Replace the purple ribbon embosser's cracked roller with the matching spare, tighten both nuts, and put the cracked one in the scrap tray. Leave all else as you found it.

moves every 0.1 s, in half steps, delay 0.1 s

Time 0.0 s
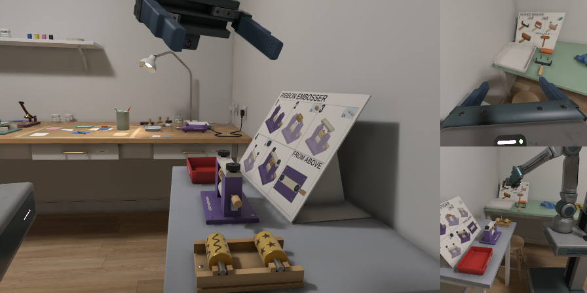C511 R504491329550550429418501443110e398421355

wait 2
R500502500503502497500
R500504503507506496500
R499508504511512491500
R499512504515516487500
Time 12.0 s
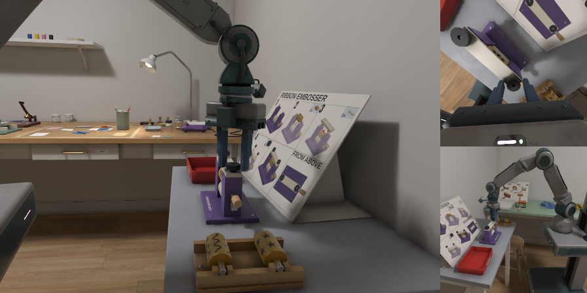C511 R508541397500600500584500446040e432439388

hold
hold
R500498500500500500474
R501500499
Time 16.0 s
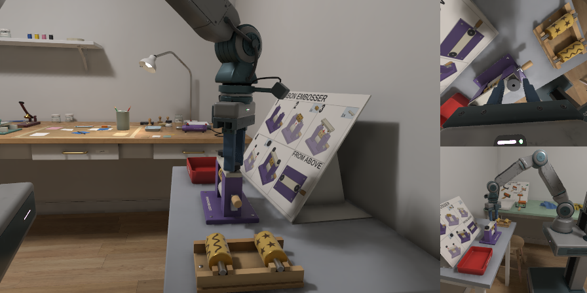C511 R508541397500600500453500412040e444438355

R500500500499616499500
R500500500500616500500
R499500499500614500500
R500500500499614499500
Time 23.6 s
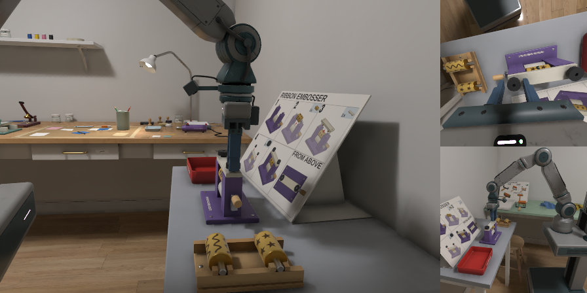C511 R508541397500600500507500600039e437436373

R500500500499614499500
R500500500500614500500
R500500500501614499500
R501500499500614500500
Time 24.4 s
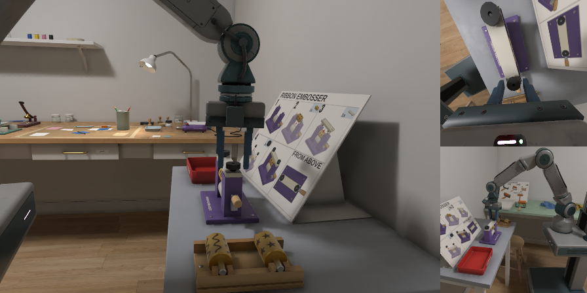C511 R508541397500600500599500484039e433437384

R501500501500568500500
R500500500500526500500
R500500500500504500500
hold
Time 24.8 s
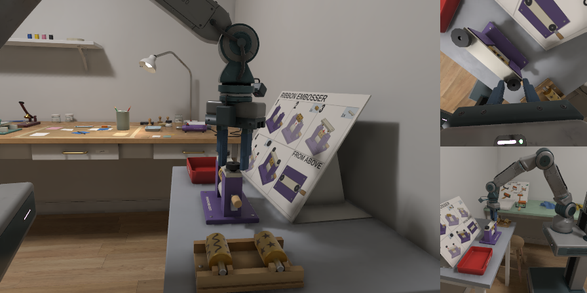C511 R508541397500600500584500446039e432439388

R500500500500500500474
hold
hold
hold
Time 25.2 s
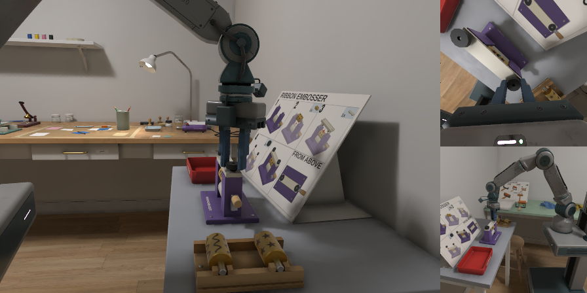C511 R508541397500600500584500446029e432439388

R500500500500492500500
R500500500500454500500
R500500500500412500500
R500500500500390500500
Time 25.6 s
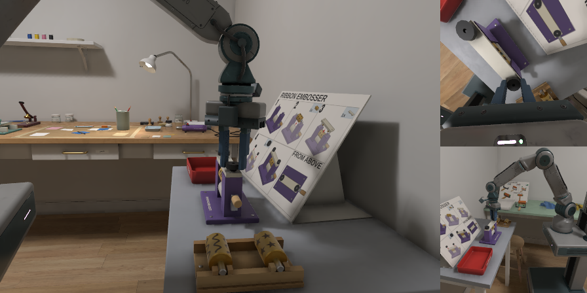C511 R508541397500600500594500465029e432438387

R499500499500384500500
R499500499500384500500
R499500499500384500500
R499500499501386501500
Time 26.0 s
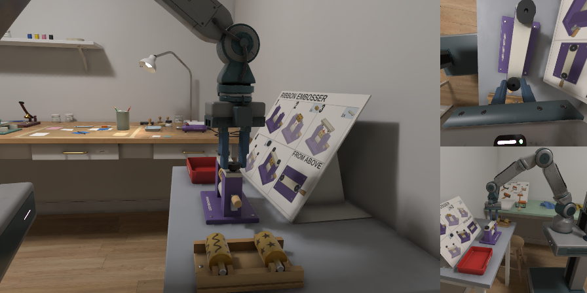C511 R508541397500600500589500546029e434437381

R499500499501386501500
R499500499500384500500
R499500499499384501500
R499500499499386501500
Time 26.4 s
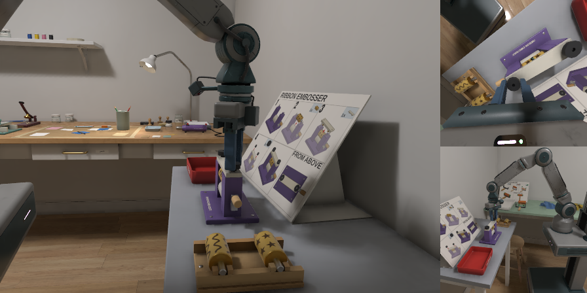C511 R508541397500600500525500597029e436436375

R499500499499386501500
R499500499499384501500
R499500499499384501500
R499500499499386501500
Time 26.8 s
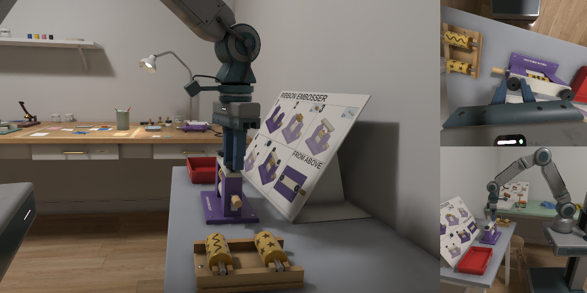C511 R508541397501600500445500584029e438436370

R499500499499386501500
R499500499499384501500
R499500499499384501500
R499500499499386501500
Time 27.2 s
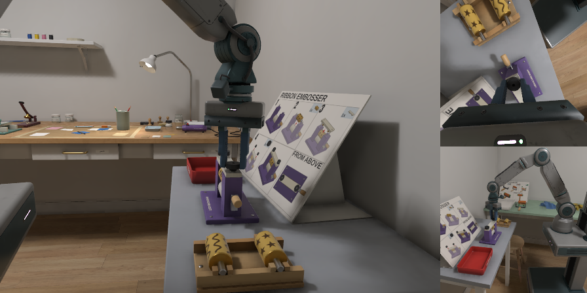C511 R508541397500600500403500526029e440436365

R499500499499386501500
R499500499499384501500
R499500499499384501500
R499500499499386501500
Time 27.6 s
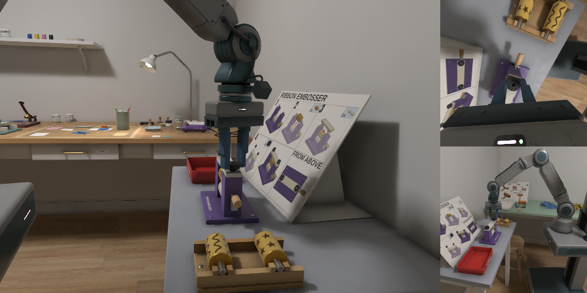C511 R508541397500600500422500437029e442437359

R499498499501394501500
R499496499501432501500
R500492497500474500500
R499492499
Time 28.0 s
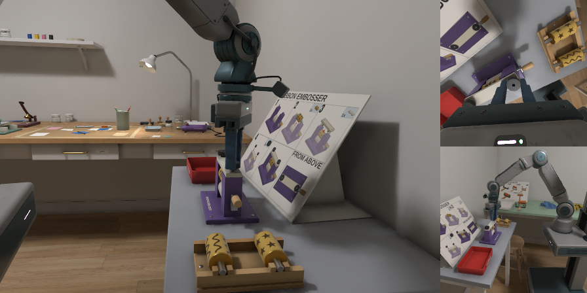C511 R508540397500600500472500404029e444438354

hold
hold
hold
R499482499499512501500
R496464496499530501500
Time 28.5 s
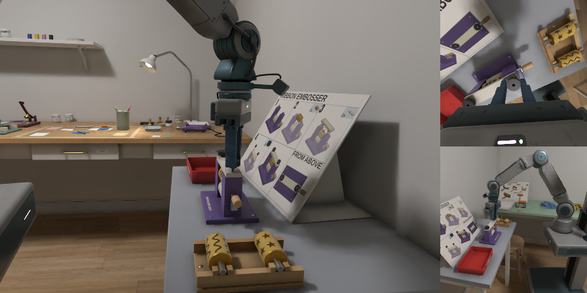C511 R508539397500600500472500404029e444438354

R484460485500560500500
R473470474500586500500
R461484463500600500500
R454496456500602500500
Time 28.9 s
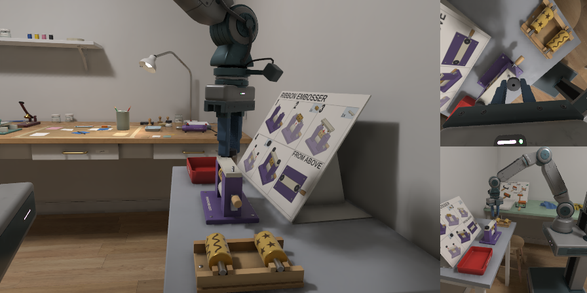C511 R505532394500600500437500422029e437434355

R451508453500602500500
R455516457500602500500
R462530464500600500500
R468546470500600500500
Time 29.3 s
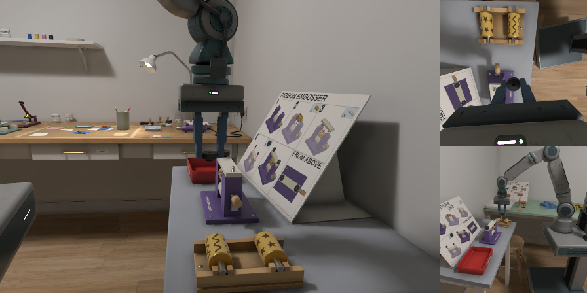C511 R495533385500600500401500485029e426428356

R477566478500600500500
R486582486500598500500
R494596494500594500500
R499598499500588500500
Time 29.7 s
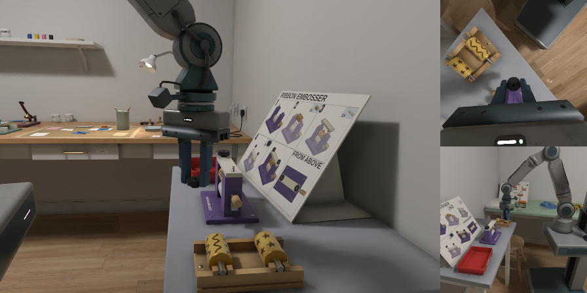C511 R490546380500600501416500555029e428429358

R500584500500570500500
R500564500499548499500
R500542500499526499500
R499528501
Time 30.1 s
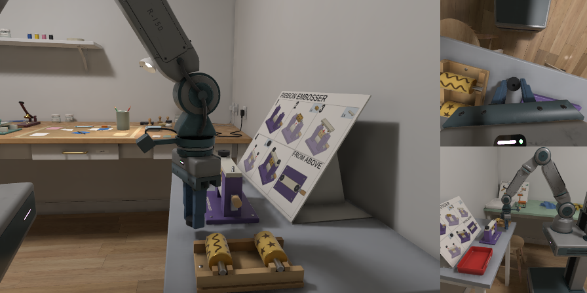C511 R490564380500600500454500589029e439435364

R500514500
R500504500
hold
hold
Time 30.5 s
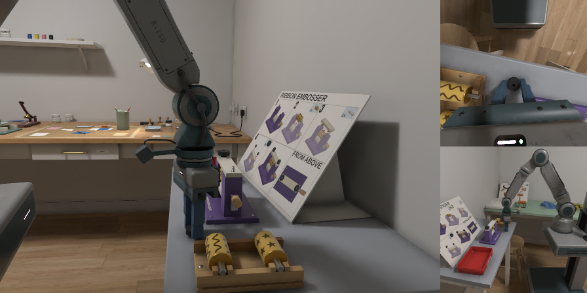C511 R490568380500600500458500591029e441437365

R500500500
hold
hold
hold
R500500500500500500517
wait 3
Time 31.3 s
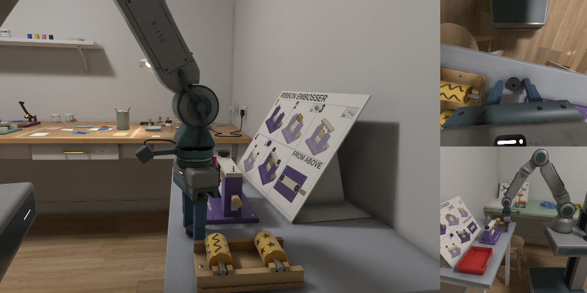C511 R490568380500600500458500591046e441437365

R500490500500502500500
R501466501501508499500
R503440500504524493500
R504416501507552484500
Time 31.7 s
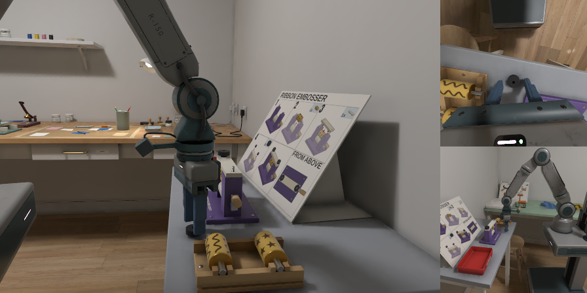C511 R490563380501600501462500592046e439436364

R504406504511576480500
R507404510515586478500
R512414520518590484504
R516428541520596491500
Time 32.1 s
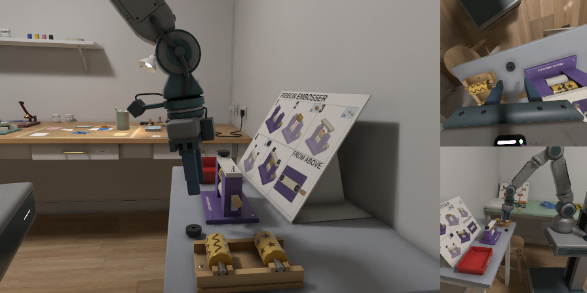C511 R492544381517598504514493599046e421427363

R520448563518598501500
R522470582516598510500
R525488593513596515500
R526498600512594517500
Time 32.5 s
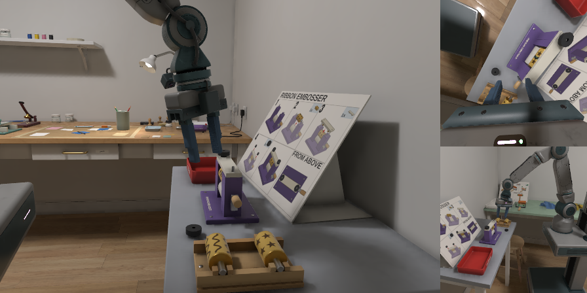C511 R496534395518598504575484564050e416426367

R526502603509594517500
R525502604506594517500
R525504601502590516500
R522510590500580514500
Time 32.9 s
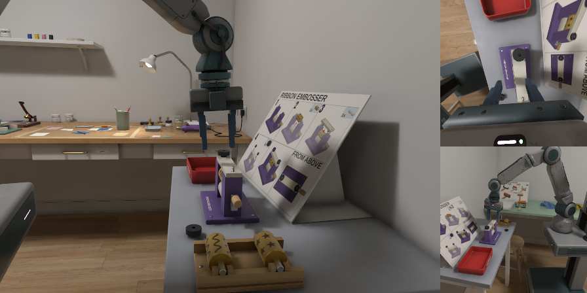C511 R501534417506600501600494502050e425433383

R517520569499562510500
R509530537500534506500
R502532510
R501518499501502499500
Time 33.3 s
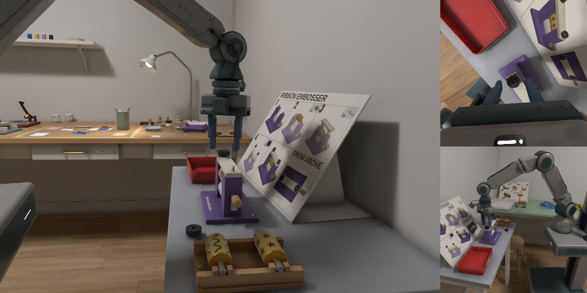C511 R504539429499600499594500466050e432442395

hold
R500500500
hold
R499502499500498500492
R499504499
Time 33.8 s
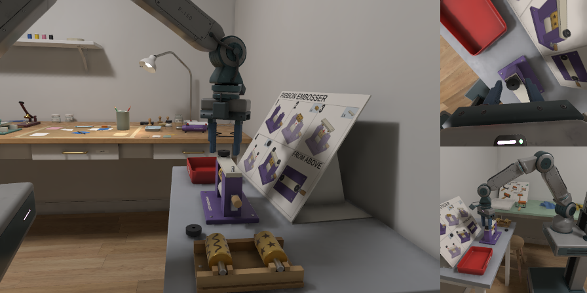C511 R504541429500600499594500465050e432443396

R499506499
hold
hold
R500500500503500500472
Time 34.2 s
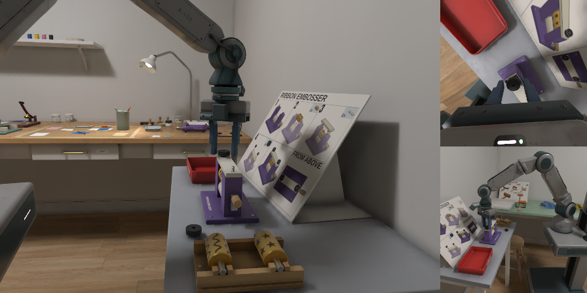C511 R504542428500600499594500466042e432443396

hold
R500500500500500500500
hold
R500500500500498500500
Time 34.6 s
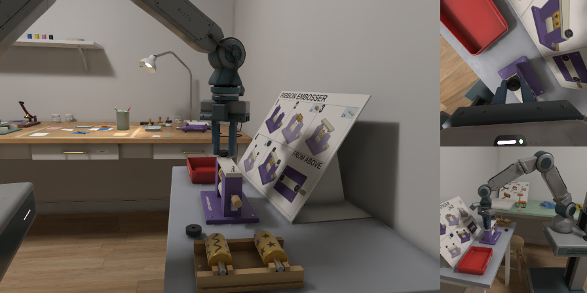C511 R504542429500600500594500466027e432443395

R500500500500464500500
R500500500500418500500
R500500500500392500500
R500500500500386500500
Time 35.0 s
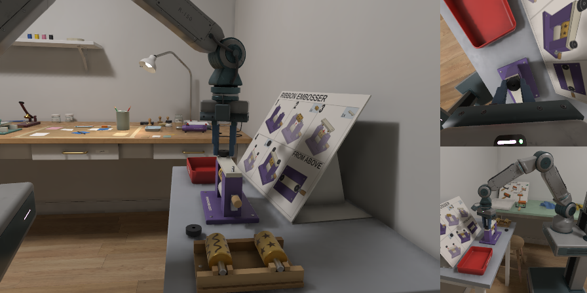C511 R504542429500600500600500493027e433442394

R500500500499384501500
R500500500499384501500
R500500500499386501500
R500500500500386503500
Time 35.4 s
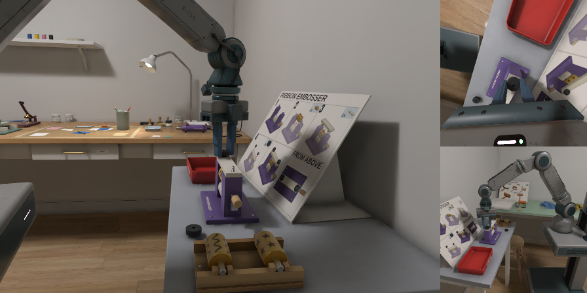C511 R504542429501600500572500569027e437442388

R500500500500384503500
R499500499499384501500
R499500499499386501500
R499500499499386501500
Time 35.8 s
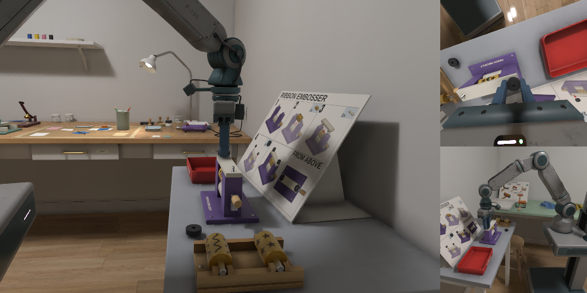C511 R504542429501600500497500600027e440441383

R499500499499384501500
R500500497499384501500
R500500497499386501500
R500500497497386500500e523508473
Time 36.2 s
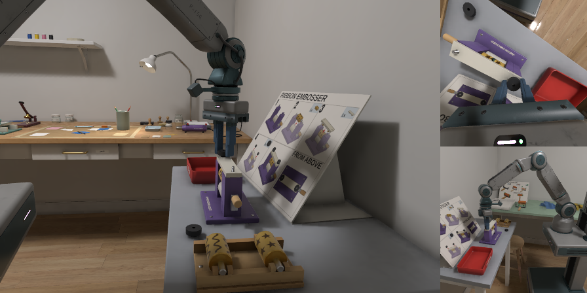C511 R504542429500600501424500565027e444442378

R500500497497384500500
R500500497497384500500
R500500497497386500500
R501500499497386500500
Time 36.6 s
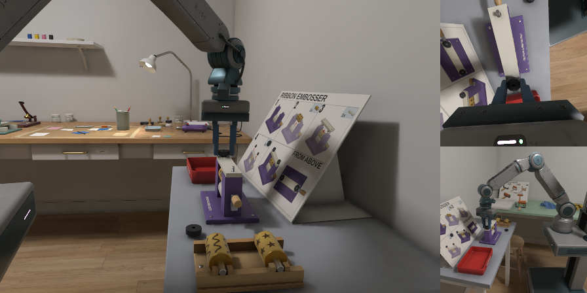C511 R504541429500600501401500487027e448444372

R501500499499386501500
R501500499500384500500
R501500499499384501500
R501500499499388501500
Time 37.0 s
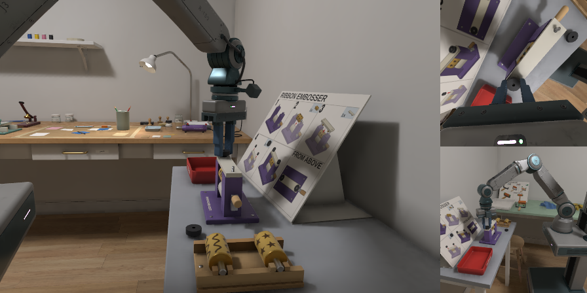C511 R503541429500600500443500418027e452446367

R501500499499424501500
R501500499499468501500
hold
R503500500499500501500
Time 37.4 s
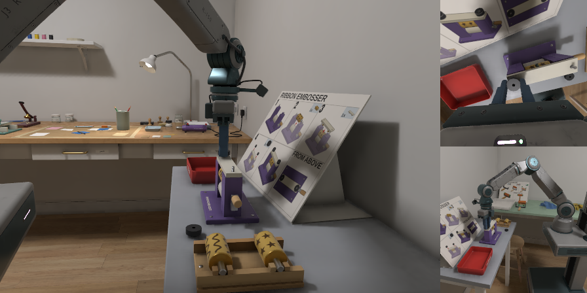C511 R503541429501600500495500400027e455448363

hold
R503500500499502501513
R501500499
R499500499499504501500
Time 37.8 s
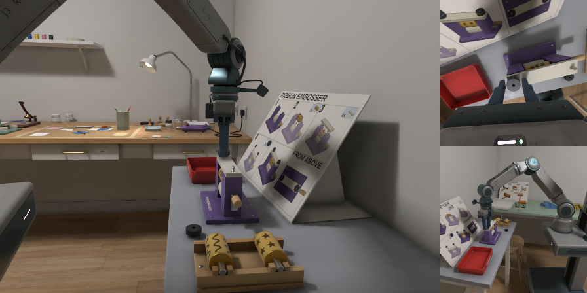C511 R504541429500600500495500400036e455448363

R496500502500538500500
R499500501500582500500
R500500500500608500500
R500498500499614499500
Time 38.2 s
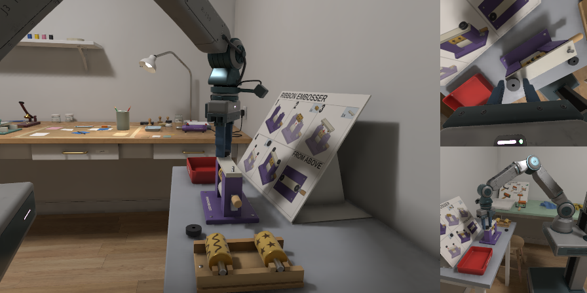C511 R504541429500600500458500409040e454447365

R500498500499616499500
R501498501501616499500
R500500500501614499500
R499500499500614500500
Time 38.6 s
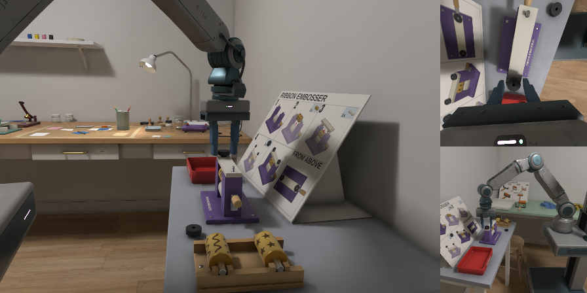C511 R504541429500600500404500470040e449444371

R500500500500614500500
R501500499500616500500e486496520
R500500500499616499500
R500498500499614499500
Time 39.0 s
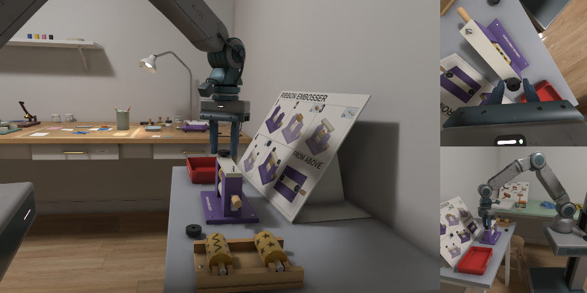C511 R504541429500600500414500551040e445443376

R499498501500614500500
R500500500501614499500
R501500499500614500500
R500500500500616500500
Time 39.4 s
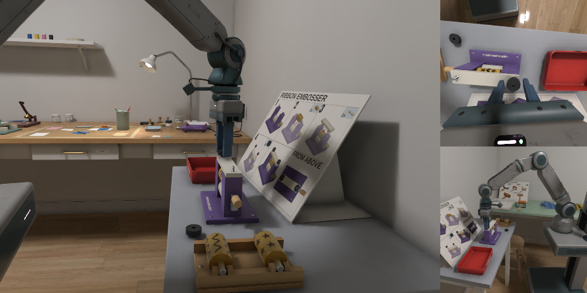C511 R504541429500600500479500598040e441442381

R501500501500616500500
R500500500499614499500
R500500500499614499500
R500500500501614499500
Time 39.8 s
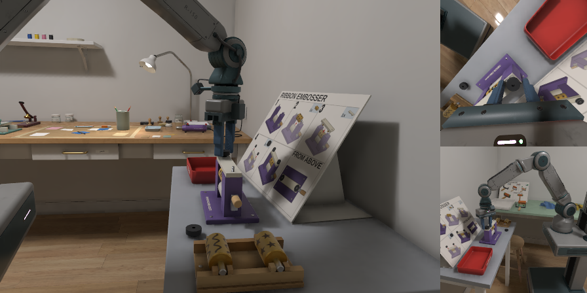C511 R504541429500600500559500581040e438442387

R500500500501614499500
R501500499500616500500
R500500500500616500500
R500500500500612500500
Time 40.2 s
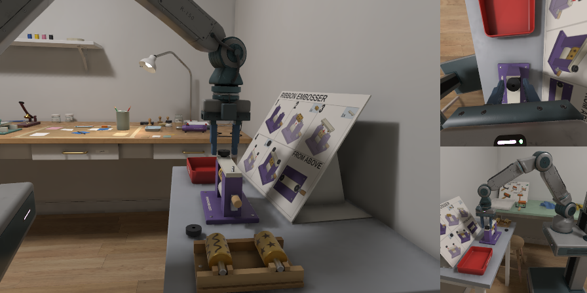C511 R504541429500600500599500510040e435442392

R500498500500576500500
R500500500499532499500
hold
R500500500500500500500
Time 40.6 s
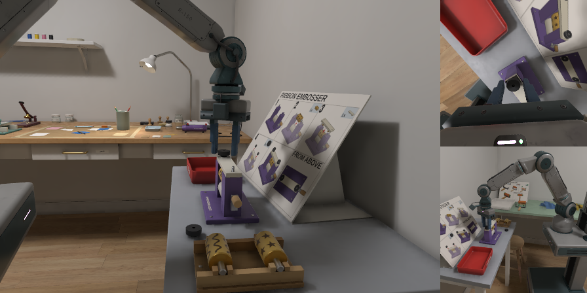C511 R504541429500600500594500466040e432443396

hold
R500500500500500500474
hold
hold
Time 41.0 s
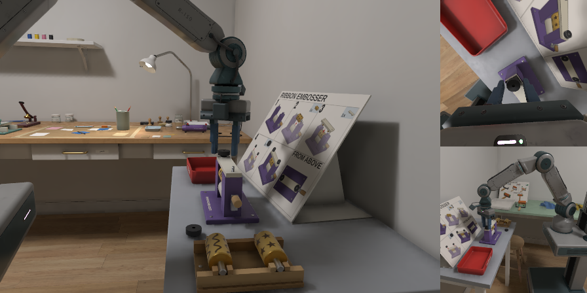C511 R504541429500600500594500466040e432443396

hold
R501500499500482500500
R501500499500440500500
R501500499500402500500
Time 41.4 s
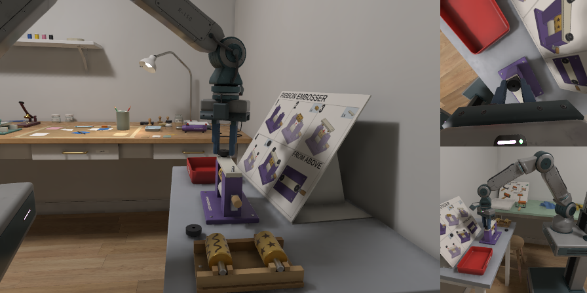C511 R504541429500600500597500475029e432443396

R501500499500388500500
R501500499500386500500
R501500499499384501500
R501500499499384501500
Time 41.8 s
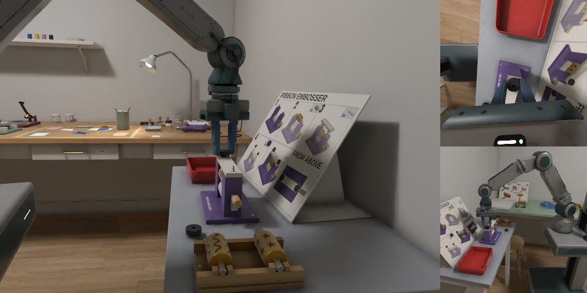C511 R504541429500600500590500543029e435442391

R503498500499384501500
R503498500499384501500
R503498500499384501500e523502470
R503498500499386501500
